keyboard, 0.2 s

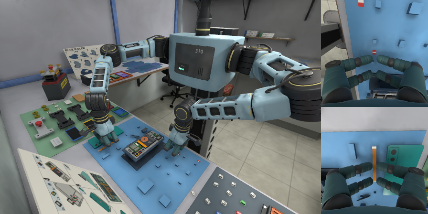R -239 488 486, 0 100 0, -74 0 67, 6, tips 18 -11 109, 19 11 109, -19 11 109, -19 -11 109. L 67 491 453, -11 99 8, -61 0 -79, 6, tips 19 11 109, 19 -11 109, -19 -11 109, -19 11 109. Base. Camera 506, 0 52 86, 100 0 0

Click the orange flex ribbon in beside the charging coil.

R> a1 f7 s1 L> r4 x1
